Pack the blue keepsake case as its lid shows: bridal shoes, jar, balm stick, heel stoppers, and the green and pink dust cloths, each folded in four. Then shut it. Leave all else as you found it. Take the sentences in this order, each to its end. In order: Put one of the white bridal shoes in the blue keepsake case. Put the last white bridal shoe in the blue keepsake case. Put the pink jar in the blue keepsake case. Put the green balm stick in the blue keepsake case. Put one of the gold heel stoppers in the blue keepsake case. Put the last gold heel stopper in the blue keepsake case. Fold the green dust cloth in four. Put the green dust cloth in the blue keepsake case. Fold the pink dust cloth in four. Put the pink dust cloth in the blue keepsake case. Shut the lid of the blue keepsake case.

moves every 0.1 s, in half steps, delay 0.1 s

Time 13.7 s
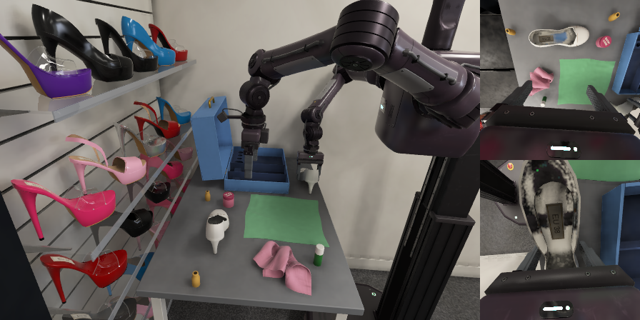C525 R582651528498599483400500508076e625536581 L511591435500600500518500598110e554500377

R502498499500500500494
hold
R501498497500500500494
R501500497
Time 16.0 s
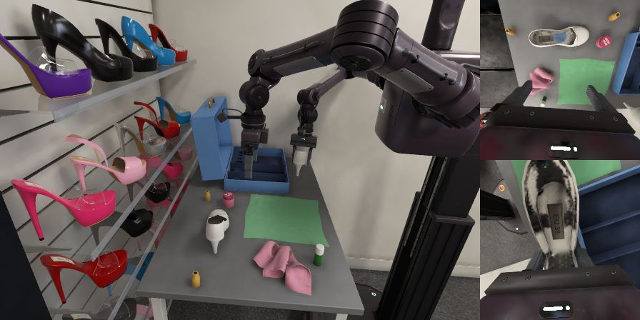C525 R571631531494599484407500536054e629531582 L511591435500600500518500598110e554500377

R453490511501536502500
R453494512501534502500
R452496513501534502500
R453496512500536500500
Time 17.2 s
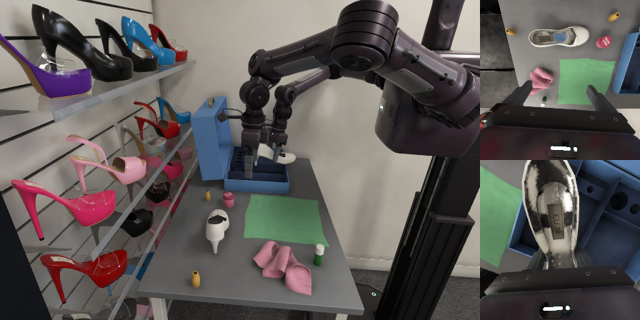C525 R539630540484598494463500593054e611531577 L511591435500600500518500598110e554500377

R454504514501536502500
R453506512500536500500
R455510512500534500500
R458512513501534502500
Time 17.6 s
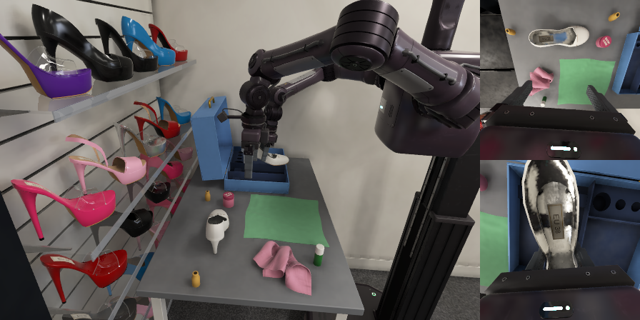C525 R528631543483598498489500599054e603533573 L511591435500600500518500598110e554500377

R465510510501528502500
R477504506500518500500
R490500501502510499500
hold
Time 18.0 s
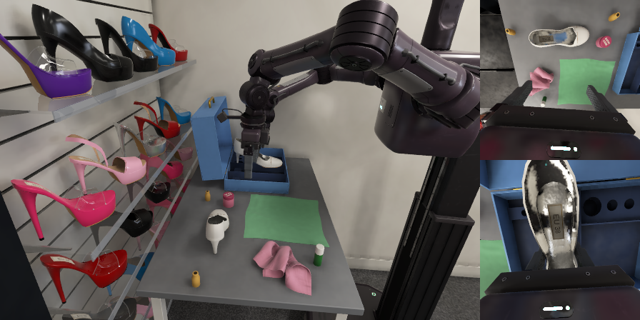C525 R521634546483598501507500600054e597536569 L511591435500600500518500598110e554500377

hold
hold
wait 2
R503496501
hold
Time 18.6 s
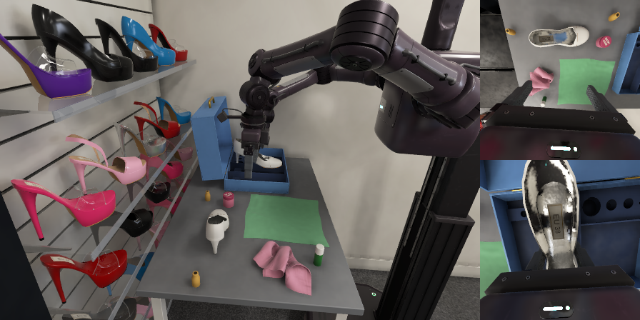C525 R521634546483598502508499600054e597536569 L511591435500600500518500598110e554500377

R502496499
hold
hold
R502506499e491502493
R503518501e488504491
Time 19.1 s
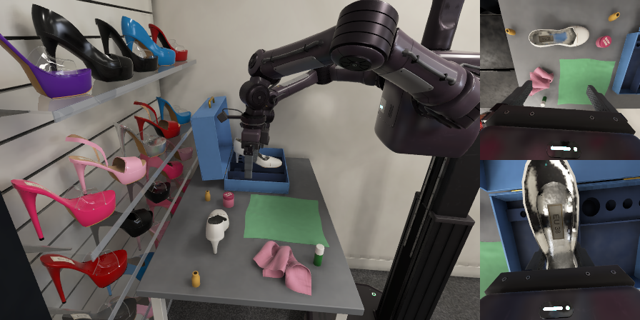C525 R520634546482598502508499600054e597536569 L511591435500600500518500598110e554500377

R503534501e488514490
R503542501498500501500e487524488
R503536501e490518489
R503524501
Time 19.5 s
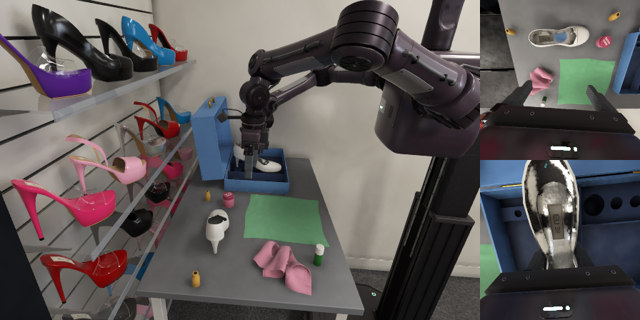C525 R520641547483598502508500600054e595538567 L511591435500600500518500598110e554500377

R504512499
R504506499
R501506497
R501510497
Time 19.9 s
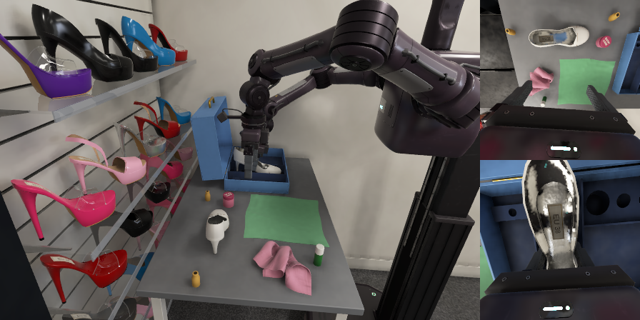C525 R521646547482598501508500600054e595540567 L511591435500600500518500598110e554500377

R501514497
R504516499
R504510499
R502500499
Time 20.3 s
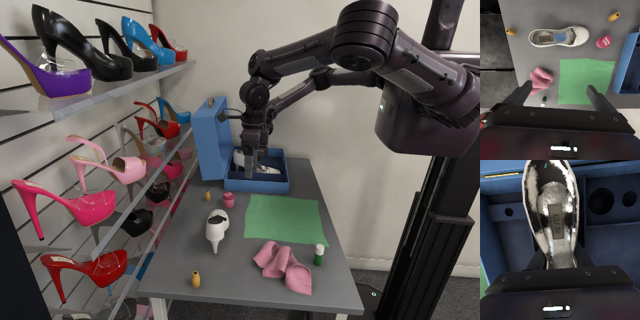C525 R521649547483598501508500600054e594542566 L511591435500600500518500598110e554500377

hold
hold
R502498499500498500513
hold
hold
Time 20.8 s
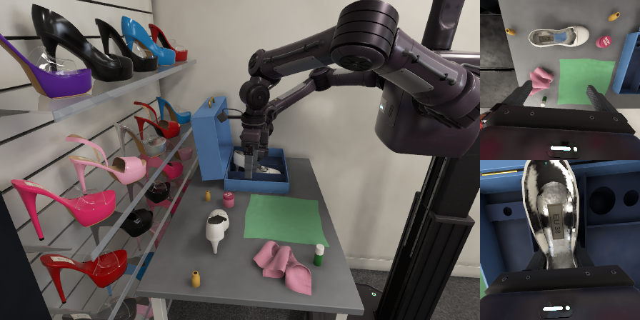C525 R521650547483598501507500600054e594542566 L511591435500600500518500598110e554500377

hold
hold
hold
R502496499
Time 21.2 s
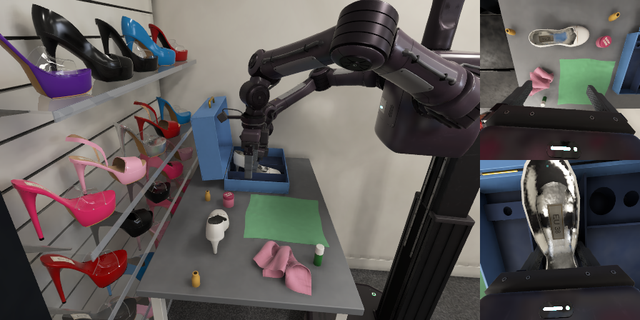C525 R521650547483598501507500600067e594542566 L511591435500600500518500598110e554500377

R501482497
R501462497
R502438499
R502422495500498500515
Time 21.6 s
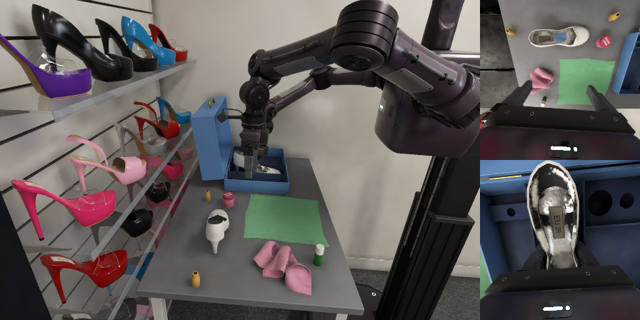C525 R520646547482598501507500600067e595540567 L511591435500600500518500598110e554500377

R497412486500490500500e502460506
R489410476500482500500e490456497
R483418466502474499500
R479428459502468499500
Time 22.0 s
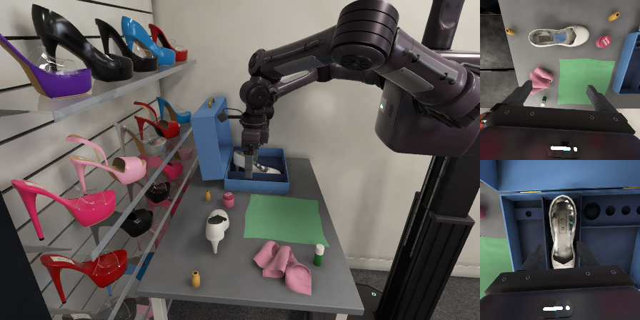C525 R519628545482598500500500600067e597532569 L511591435500600500518500598110e554499377

R480432462500468500500
R485440469500474500500
R493464481500484500500
hold
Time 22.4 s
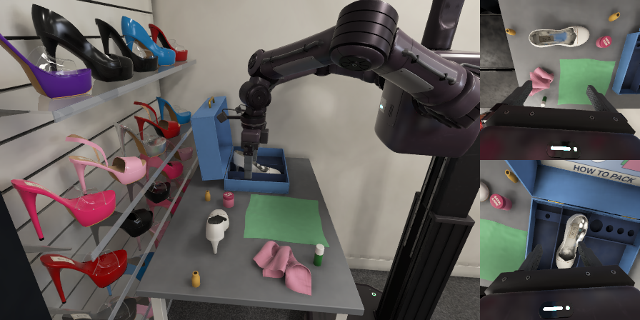C525 R515613537482598497478499597079e594526567 L511591435500600500518500598110e554500377

hold
hold
hold
R501498497
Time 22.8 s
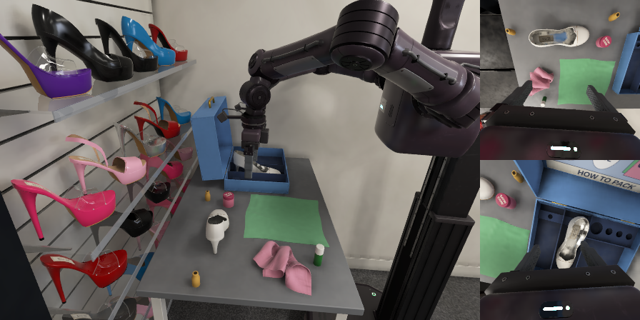C525 R514612536483598496475500597082e593525566 L511591435500600500518500598110e554499377

hold
hold
hold
B500501504
B500504516
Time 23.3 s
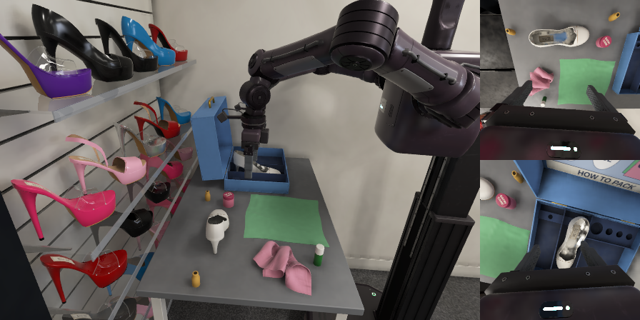C525 R514612536483598496475500597082e593525566 L511591434500600500518500598110e554499377

B501508533
B501512548
B501514559
B501516565
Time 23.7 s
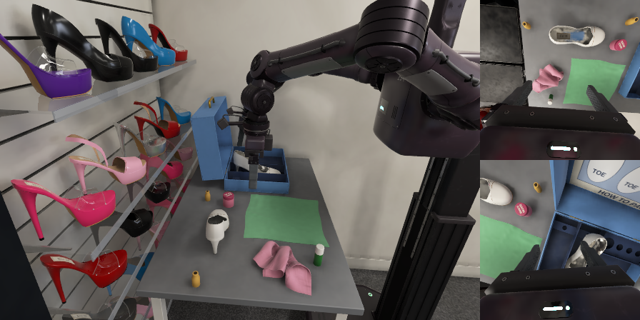C525 R504612517483598494465500593082e582525558 L513591416500600500507500600110e560500366

B501516566
B501515561
B501512551
B501509537
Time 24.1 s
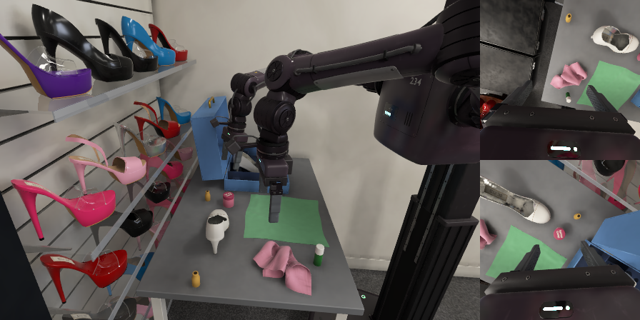C525 R493612481485598491447499585082e561525536 L520591383500600500487500599110e577499344

B500505521
hold
hold
hold
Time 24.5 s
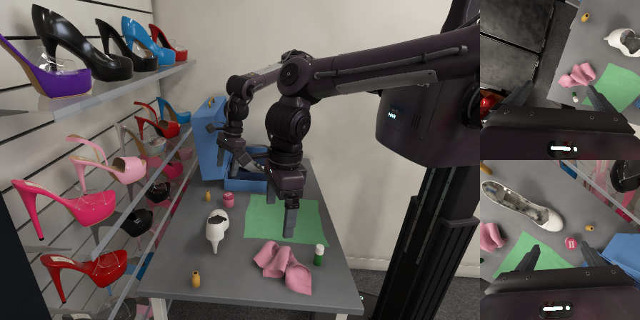C525 R491612470485598491443499582082e554525527 L524591374500600500482500598110e585499336

hold
hold
hold
R502500489500492500500
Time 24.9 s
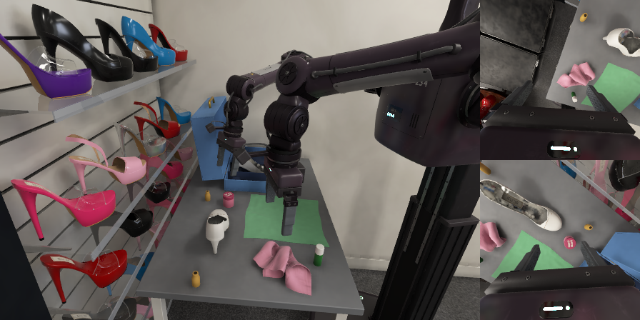C525 R491612471485598490443500582082e554525527 L524591375500600500482500598110e584499336

R499504479500484500500
R496510465500474500500
R495512455500468500500
R494512449500464500500
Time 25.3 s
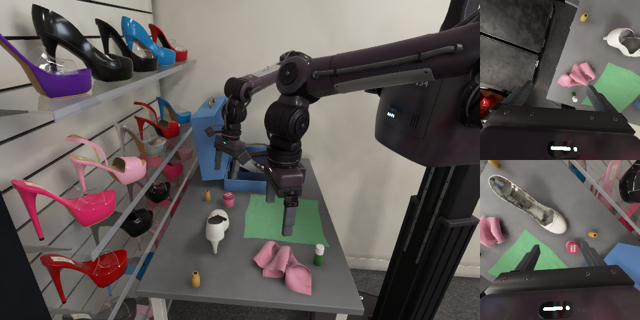C525 R490614466487598488431500572082e552526524 L524591375500600500482500598110e584499336

R494512449500464500500
R495512451500464500500
R496512453500464500500
R496512453501464502500
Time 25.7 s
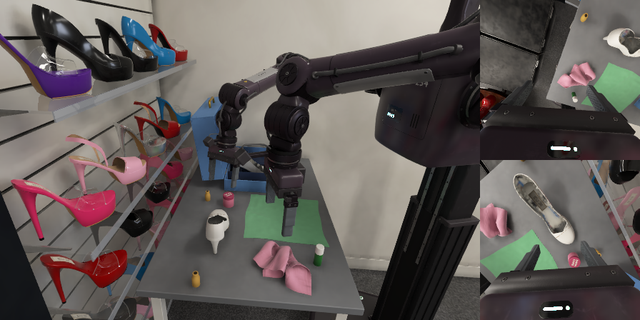C525 R488617455491598485414500551082e548527514 L524591375500600500482500598110e584499336

R495512451501464502500
R495512451500464500500
R495512451500464500500
R496514453500464500500
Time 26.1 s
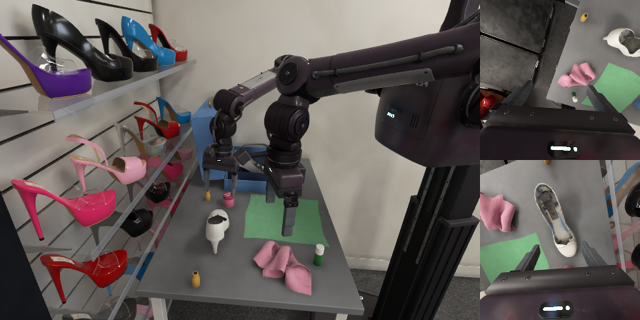C525 R486620444496599483403500525082e545528503 L524591375500600500482500598110e584499336

R495514455500464500500
R495510463500472500500
R499504475501480502500
R502500489501490502500
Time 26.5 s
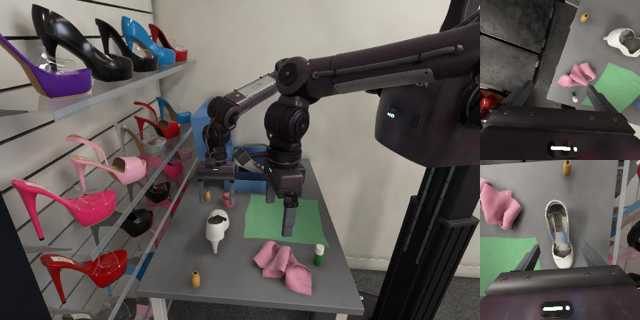C525 R485623435500599483400500502082e544530489 L524591375500600500482500598110e584499336

hold
hold
hold
hold
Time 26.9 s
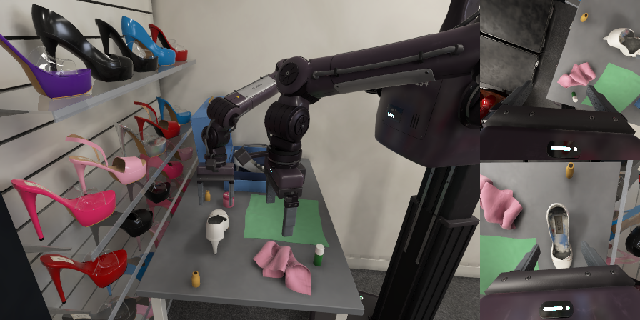C525 R484623434500599483400500499082e544530486 L524591375500600500482500598110e584499336

hold
R505500502
R506500504
R506498504
hold
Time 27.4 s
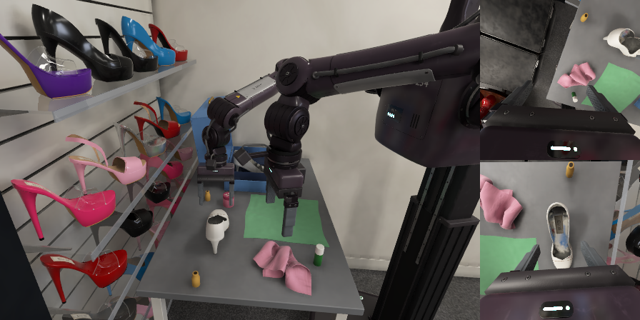C525 R485623434500599483400500499082e544530487 L524591375500600500482500598110e584499336

hold
hold
R504522505
R503546508e503528480
R503570508e504540471
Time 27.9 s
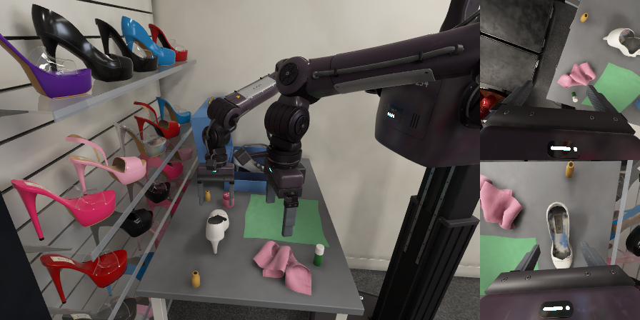C525 R485625434500599483400500499082e544531487 L524591375500600500482500598110e584499336

R503580508
R506586504
R505578502
R504556501
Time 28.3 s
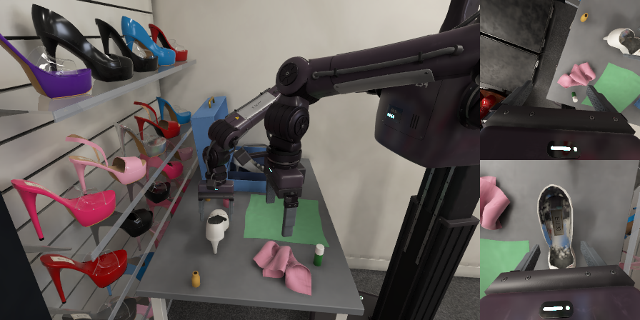C525 R484642435500599483400500499082e545541481 L524591375500600500482500598110e584500336

R505532502
R505512502
hold
R505498502
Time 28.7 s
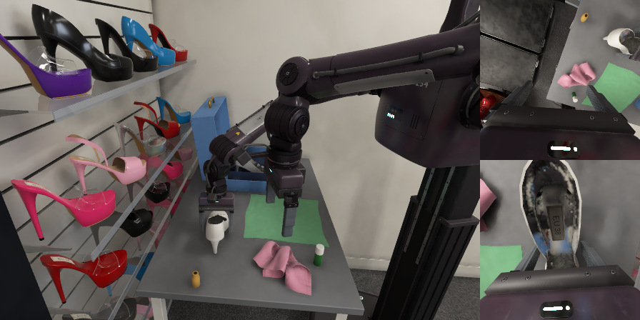C525 R484651435500599483400500499082e547548476 L524591375500600500482500598110e584500336

R505498502500500500494
hold
hold
hold
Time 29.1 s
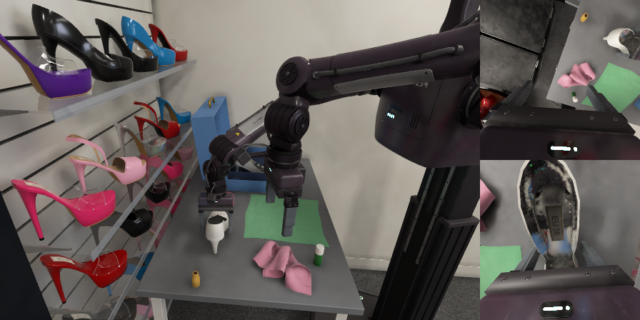C525 R484651435500599483400500499080e547548476 L524591375500600500482500598110e584500336

R508498504498500501494
hold
R506496504500500500494
R505496502
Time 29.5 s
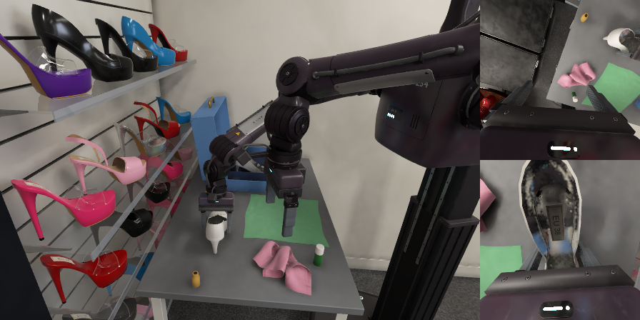C525 R484651435500598483400500499070e547548477 L524591375500600500482500598110e584500336

R505498502500500500494
hold
R505498502500500500494
hold
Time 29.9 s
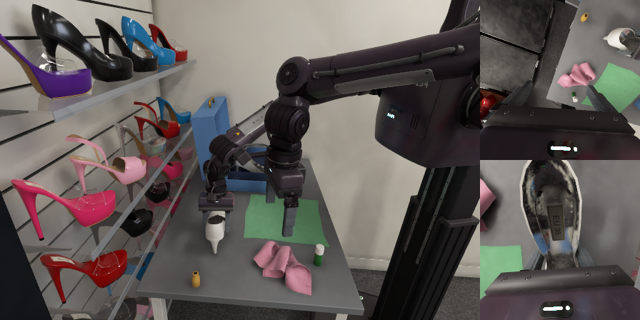C525 R484651435500599483400500499059e547548476 L524591375500600500482500598110e584500336

hold
hold
R507478502500500500494
R508456504
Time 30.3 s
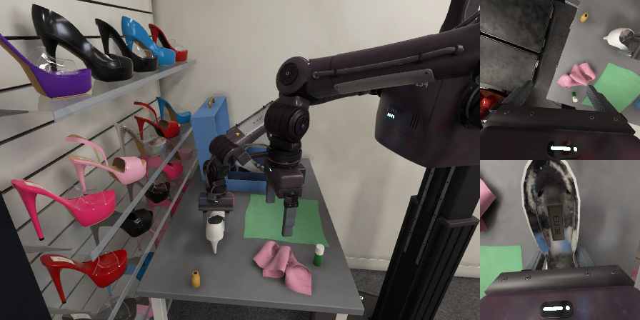C525 R484651435501599483400500499056e547548476 L524591375500600500482500598110e584500336

R505430509500502500504
R510416516500506500500
R518418534500518500504
R527434552500528500500e499458587
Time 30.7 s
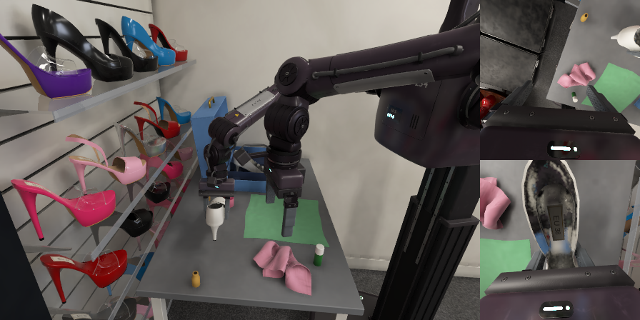C525 R485636437499599483400500503054e544538486 L524591375500600500482500598110e584500336

R529462564500534500500e509472586
R529486568500536500500
R529498568499536498500
R528498566499536498500
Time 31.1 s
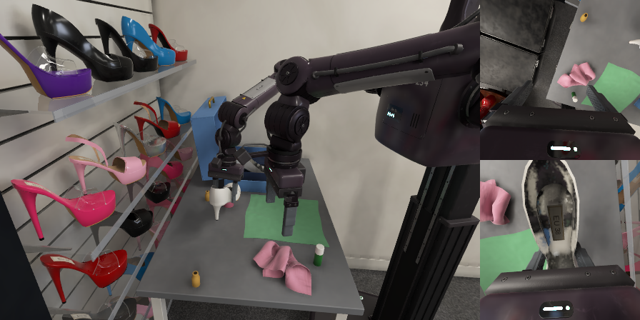C525 R491629451495599484404499529054e546532507 L524591375500600500482500598110e584499336

R530498566500536500500
R531498568500538500500
R531496568500538500500
R529498568500536500500
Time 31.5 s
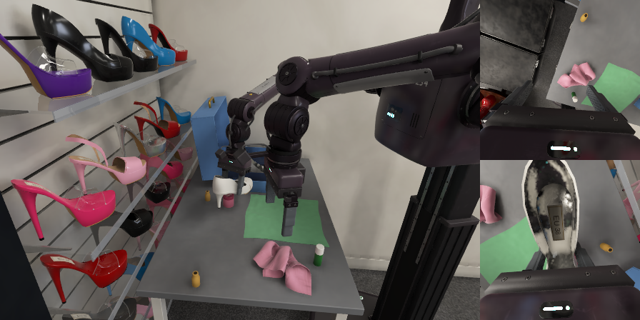C525 R497630466490598486416500555054e552533523 L524591375500600500482500598110e584499336

R528498566500536500500
R528498566500536500500e531496544
R530496566500536500500
R530496566502536499500
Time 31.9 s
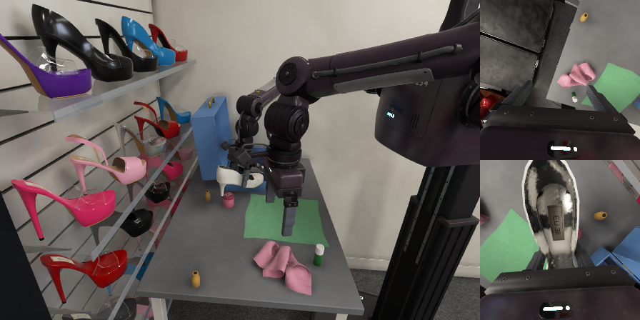C525 R502630481487598489434500576054e560533536 L524591375500600500482500598110e584499336

R530496566502536499500
R529496568500538500500
R529498568500538500500
R530498566500536500500
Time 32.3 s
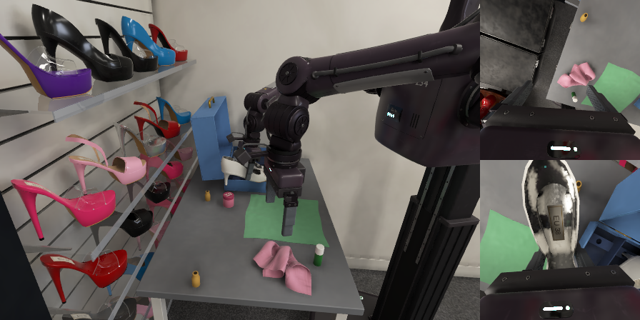C525 R508629496484598493459500591054e570533546 L524591375500600500482500598110e584499336

R530496566500536500500
R530496566500536500500
R530500566500536500500
R529504564502536499500
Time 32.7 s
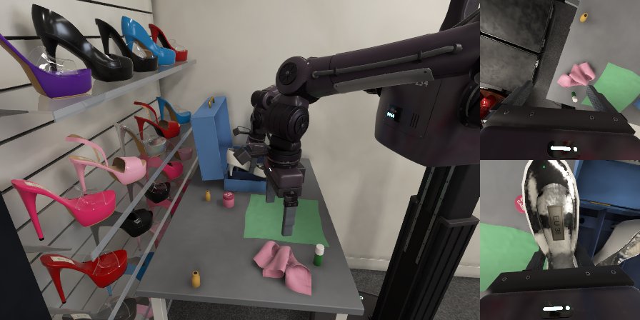C525 R514629511483598497485500599054e580533553 L524591375500600500482500598110e584500336

R527516556502532499500
R522524543500524500500
R513516525500514500500
R505504507
